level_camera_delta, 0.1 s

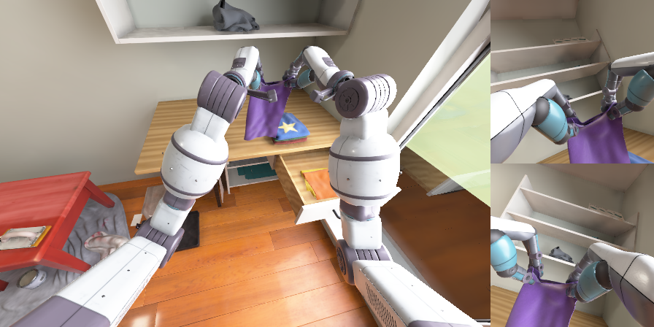R 143 194 571, -41 60 69, -2 -76 65, 0, tips 21 47 154, 29 64 155, 6 60 154. L 42 194 567, 33 60 72, 4 76 -65, 0, tips 20 -43 153, 29 -61 154, 6 -58 153. Base. Head 0 46. Camera 1353, 0 72 69, 100 0 0

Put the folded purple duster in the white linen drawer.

R501500499500500500500t504534485i499477490m501492496 L500499499500500500500t502487496i500509497m500503499 B502470440 E500500
